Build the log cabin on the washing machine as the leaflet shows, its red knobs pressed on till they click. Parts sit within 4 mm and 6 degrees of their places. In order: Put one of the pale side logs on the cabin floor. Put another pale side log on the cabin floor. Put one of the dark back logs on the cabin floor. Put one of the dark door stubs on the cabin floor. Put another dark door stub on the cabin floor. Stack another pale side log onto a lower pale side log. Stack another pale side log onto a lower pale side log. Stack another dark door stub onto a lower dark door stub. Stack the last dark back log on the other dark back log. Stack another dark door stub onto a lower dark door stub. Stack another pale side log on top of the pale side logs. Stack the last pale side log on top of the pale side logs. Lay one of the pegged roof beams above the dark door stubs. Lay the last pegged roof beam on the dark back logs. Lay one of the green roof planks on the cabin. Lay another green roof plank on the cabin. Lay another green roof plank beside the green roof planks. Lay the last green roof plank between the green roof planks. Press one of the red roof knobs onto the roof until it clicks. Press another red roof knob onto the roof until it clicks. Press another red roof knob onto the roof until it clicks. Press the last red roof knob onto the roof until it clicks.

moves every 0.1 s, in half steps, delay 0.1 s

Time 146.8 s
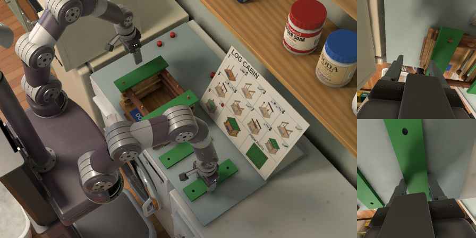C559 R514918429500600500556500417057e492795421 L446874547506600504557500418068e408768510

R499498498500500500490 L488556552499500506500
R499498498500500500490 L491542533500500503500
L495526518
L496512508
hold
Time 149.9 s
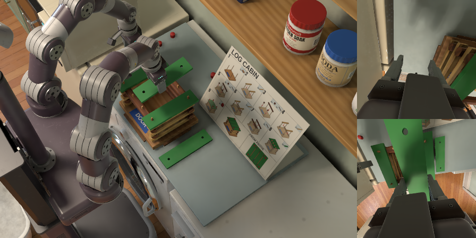C559 R471845494506599512556506418057e442757431 L444887560501600501557500418068e413779523

R448584566489500508500
R462596544491500504500
R479590522495500503500
R490572507497500502500
R497550500
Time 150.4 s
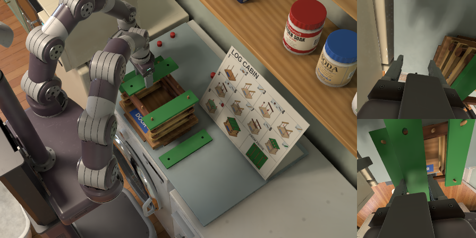C559 R459866510501600501556500417057e444771452 L444887560501600501557500418068e413779523

R498532497
R498514497
R499504498
hold
R500498497
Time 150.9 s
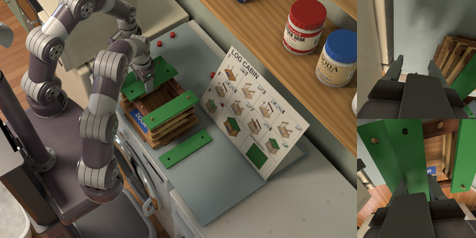C559 R459874510500600501556500417057e444775456 L444887560501600501557500418068e413779523

hold
hold
R499498496
R501498494
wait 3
R499500496
R499504496500498500500
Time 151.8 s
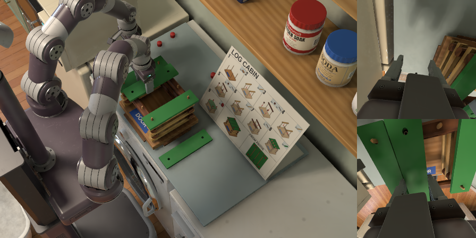C559 R459874510500600501556500417057e445775456 L444887560501600501557500418068e413779523

R499506496
R498508497
R499508498
R499508498
R500504497
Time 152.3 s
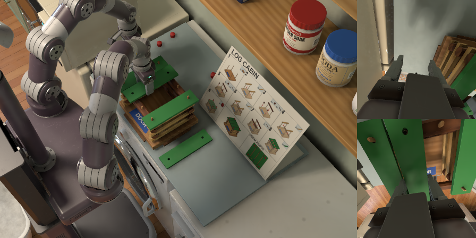C559 R459876510500600500557500418057e445776457 L444887560501600501557500418068e413779523

hold
hold
R499498496
hold
R499498496500500500511
hold
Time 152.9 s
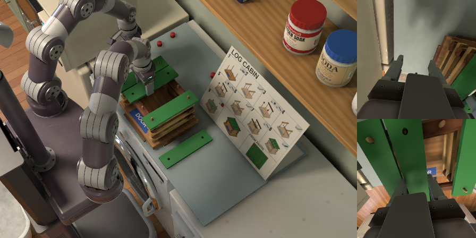C559 R459877510500600501557500418058e445776457 L444887560501600501557500418068e413779523

R499500498
R499500498
hold
hold
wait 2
R500482497 L512500511501498502500
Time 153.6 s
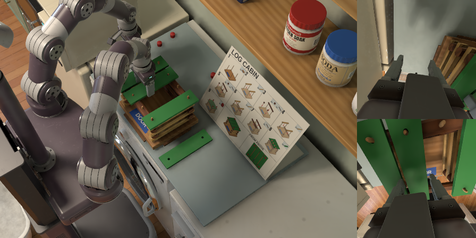C559 R459877510500600500557500418068e445776457 L444887560501600501557500418068e413779523

R499468496 L525504529504496499494
R503458490 L548510557510490493500
R509458481 L566514580518484487474
R523456457498500504500 L580518596523478481500
R537460427496500505500 L585520599527474476494
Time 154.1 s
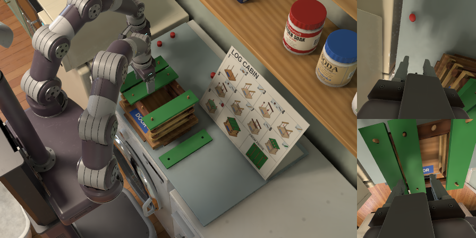C559 R460868507500600501557500418068e444772453 L455889574506599509564504423040e417786527

R548470405495500506500 L586522601529472475500
R556482395494500509500 L584524602528472473500
R558492391492500510500 L582530599526474472500
R558500391491500509500 L577534592523478474500
R556510392491500509500 L560540571518486480500
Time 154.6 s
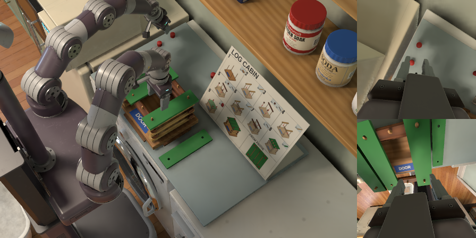C559 R474863483493600497557501418068e450764439 L476897601521592533581503441034e425805536

R553524394493500507500 L538542547511492488500
R546550409493500505500 L518536522
R534574430495500503500 L506526505
R521598453495500503500 L502514499
R512612472
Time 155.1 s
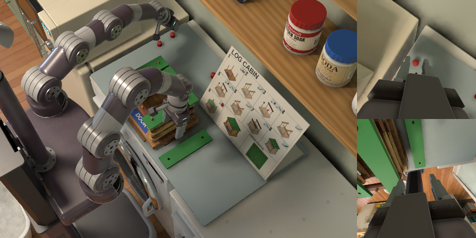C559 R486875461486599492556501417068e460766432 L484906610526588540584500446034e428824539

R505616487
R501608492
R498590494
R499570496
R500548497
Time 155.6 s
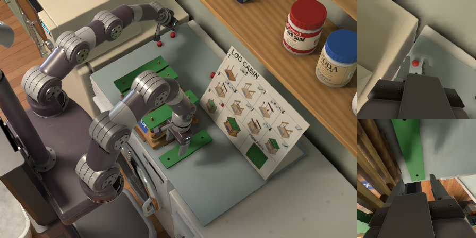C559 R487902459486599490556500417068e472782442 L484906610526588540584500445034e428824539

R499530498
R499514498
hold
hold
hold
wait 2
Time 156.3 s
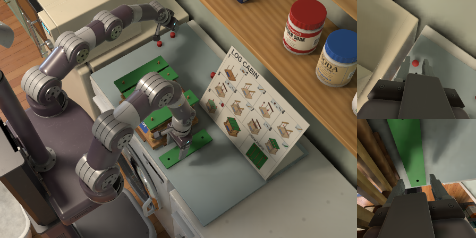C559 R487908459486599491556500417068e474788444 L484906610526588540584500445034e428824539

L499496496
hold
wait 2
R498514501
R498530501
R497538500
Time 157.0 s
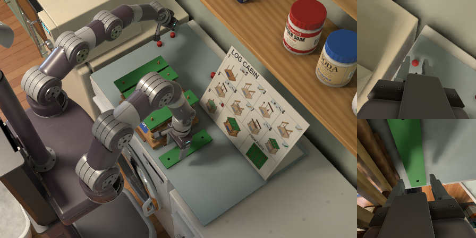C559 R487909459486599491556500417068e475788445 L484906609526588540584500445034e429824539

R499536498
R499528498
R500520497
R499510498
hold
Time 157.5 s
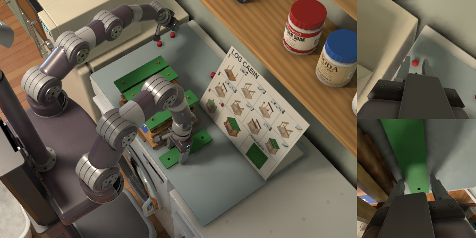C559 R487917459486599491556500417068e477796447 L484906609526588540584500445034e429824539

hold
R500498497500500500460
R499498496500500500460
R499498498500500500460
R499498498500500500490
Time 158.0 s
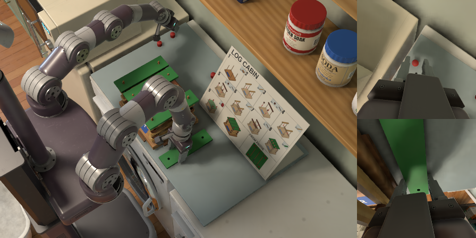C559 R487918459486599491556500417057e477796447 L484906609526588540584500445034e429824539

R499498498500500500490
R499498498500500500490
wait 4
R500480497
R500458497503500498500
R502422499509500491500
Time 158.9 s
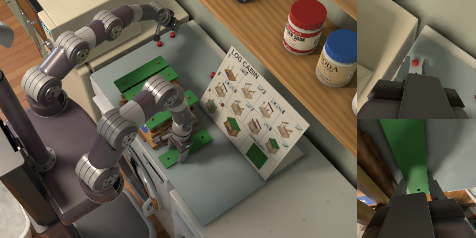C559 R487916459486599491556500417057e477795447 L484906609526588540584500445034e429824539

R501394502514500485500
R502374503521500481500
R505370504524500476500
R508368504524500476500
R506368505522500479500
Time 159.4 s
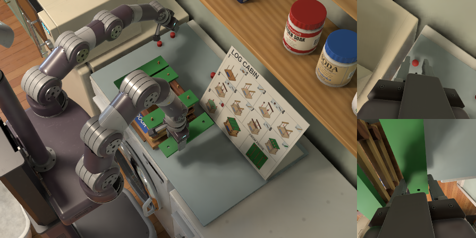C559 R488890460501600506557504418057e463771434 L484906609526588540584500445034e429824539

R501372509517500486500
R492384516510500493500
R473408541504498502500
R452434568501498512500
R435460592492498520500
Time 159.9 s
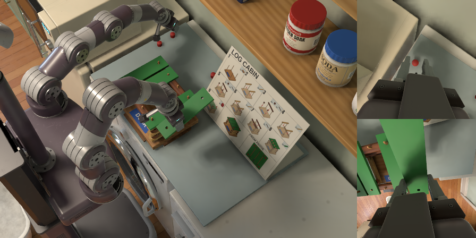C559 R486860464511598518558508419057e445756417 L484906609526588540584500445034e429824539

R425482602486498525500
R425498599478498525500
R430510588477500523500
R446534562478500518500
R465558537481500511500
